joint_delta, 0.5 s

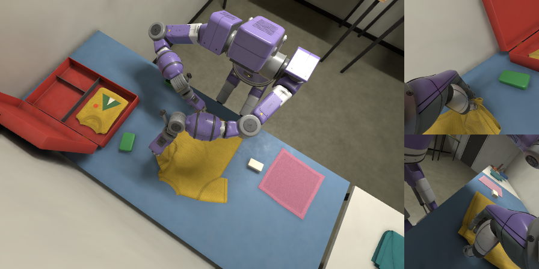R joints 61 70 -51 136 87 -59 -37, 309 -141 833, -1 0 -100, 1 100 0, 39, tips 14 20 125, 21 74 126, 4 74 126, -13 74 122. L joints 111 -6 -84 61 48 -67 67, 625 -176 914, 0 -14 -99, -99 14 -2, 0, tips 15 -40 124, 22 -51 126, 3 -48 126, -13 -47 122. Torso joints 380. Base. Camera 777 87 1899, -31 -11 -94, -53 84 8

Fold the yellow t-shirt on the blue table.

R486493490491477514492499t500500500m499500500r500499500 L500500500500500500500501t505462478i496525487m503512493r500500500 B500500500
